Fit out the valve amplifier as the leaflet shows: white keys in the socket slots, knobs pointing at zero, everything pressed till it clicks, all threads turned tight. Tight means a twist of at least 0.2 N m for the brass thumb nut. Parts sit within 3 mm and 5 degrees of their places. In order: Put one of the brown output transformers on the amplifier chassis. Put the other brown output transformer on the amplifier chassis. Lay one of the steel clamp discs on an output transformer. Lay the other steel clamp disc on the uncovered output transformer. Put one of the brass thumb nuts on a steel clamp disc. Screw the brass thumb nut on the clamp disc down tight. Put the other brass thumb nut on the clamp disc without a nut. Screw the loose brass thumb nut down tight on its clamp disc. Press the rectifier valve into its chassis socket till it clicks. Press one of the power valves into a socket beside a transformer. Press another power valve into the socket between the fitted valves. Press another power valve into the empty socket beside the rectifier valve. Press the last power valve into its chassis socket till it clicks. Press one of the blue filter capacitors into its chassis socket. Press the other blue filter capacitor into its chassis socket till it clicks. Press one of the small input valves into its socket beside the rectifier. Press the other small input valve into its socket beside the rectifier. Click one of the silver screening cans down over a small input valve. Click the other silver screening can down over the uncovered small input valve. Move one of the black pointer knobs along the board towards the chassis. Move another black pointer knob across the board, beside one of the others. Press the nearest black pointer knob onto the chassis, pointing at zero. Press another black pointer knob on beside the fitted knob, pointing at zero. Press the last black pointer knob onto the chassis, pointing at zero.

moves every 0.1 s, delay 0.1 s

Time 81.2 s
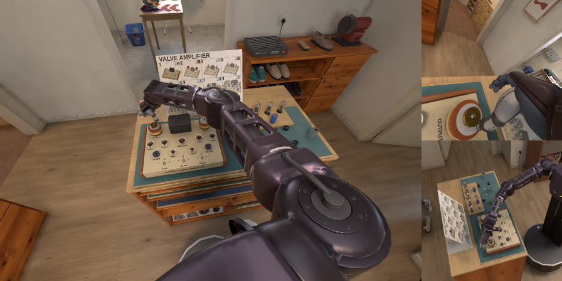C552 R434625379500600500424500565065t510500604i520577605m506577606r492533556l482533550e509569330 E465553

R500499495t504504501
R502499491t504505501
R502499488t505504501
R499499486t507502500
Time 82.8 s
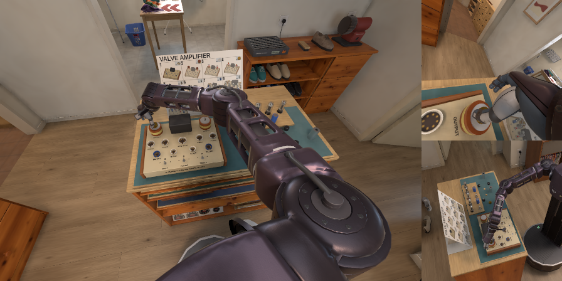C552 R436622372500600500423500564049t519511605i520572605m506573606r492533556l482533550e517568332 E465553

R503493496500485500500t495503500i500495500m500495500
R503496496500484500500t498499500
R504499496500483500500t500506499i500498500m500497499r500500499l500500499
R505499496500483500500t500501500i500499500m500498500r500501500l501500500
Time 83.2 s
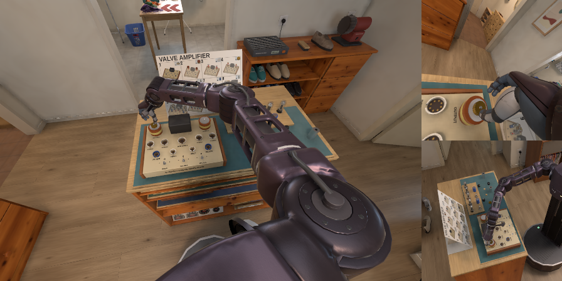C552 R438620371500600500411500547037t513515605i520564605m506565606r492533556l482533550e519568333 E465553

R505501496500484500500t500508499i499495500m500494499r500500499l501500499
R504504496500487500500t500501500i500499500m500499500r500500501l501500500
R502511497500492500500t500499500e498504499
R501514498500496500500l500500501
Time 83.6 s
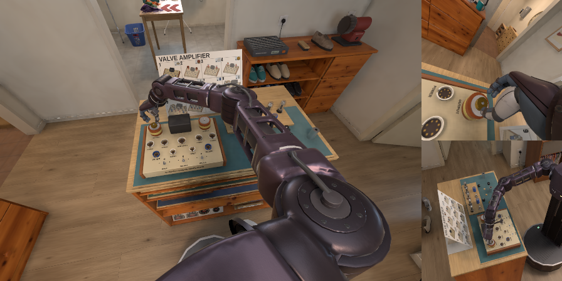C552 R439621370500600500404500527028t513520604i520561605m506561605r492534556l483533549e519570332 E465553

R500510498
hold
Rr500500499
Rt500508500i500492500m500492500
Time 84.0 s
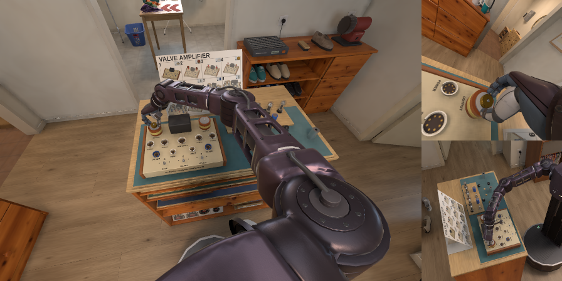C552 R440625370500600500403500525032t513517604i520561605m506562605r492534556l482533550e519571332 E465553

R500500499t500504500i500498500m500498500
Rt500501500i500499500m500499500
Rt500499500i500499500m500495500
Ri500499500m500495500
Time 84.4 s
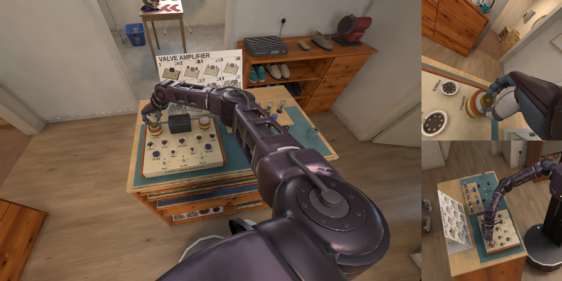C552 R440625370500600500403500525026t513520604i520559605m506558605r492534555l482533550e519571332 E465553

Rm500495500
Rt500506499i499497499m499498499l500500499
Rt501513497i499494498m499495497r500500498l500500498
hold
Rt501512497i499493499m500493498r500500497l501500498
Rt501512497m500493498l501501498
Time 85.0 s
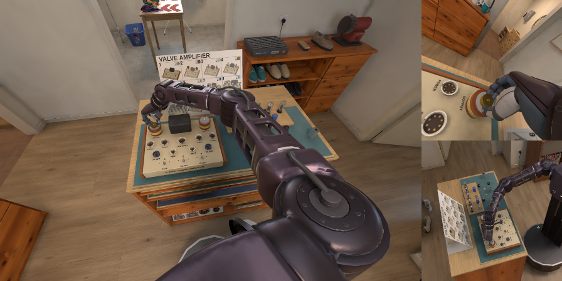C552 R440625370500600500403500525020t512523604i520557605m505555605r492533553l482533548e519571332 E465553

Ri499492499r500500498
Rt501513497i499492498r500500498l500500498
Rr500500498l500500498
R500499498500503500500
R500499498500508500500t502513496r500500498l500500498
R500499498500513500500
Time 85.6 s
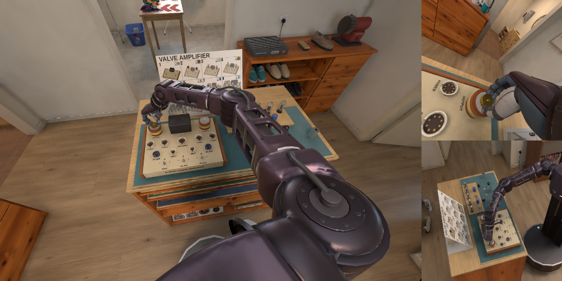C552 R440625370500600500404500528020t512523604i520556605m505555605r492533550l482533545e519570332 E465553

R500499499500516500500
R500499499500518500500r500501499l500501499
R500499499501518500500
R500499498501519500500
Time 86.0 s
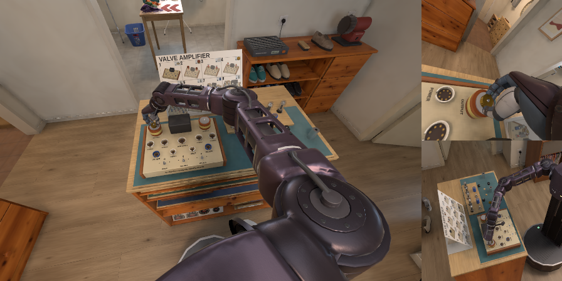C552 R440625370500600500413500549020t510523604i520556605m505555605r492534549l482534544e521570333 E465553

R500499498500519500500t505513497r500501499l500501499
R500499499500519500500
R500499499500519500500t506516495i498491497m500493497e494498500
R499499499500519500500t507518494i498490497m500492497r499501499
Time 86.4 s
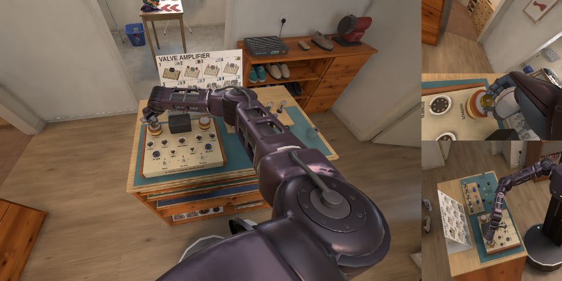C552 R440625370499600500429499570020t510523604i520556605m505555605r492535548l482535543e520570332 E465553

R500499499500519500500t507520494m500491497
R500499499500519500500t507520493
R500499499500519499500r500501500
R500499499500517499500t508520493m499491496
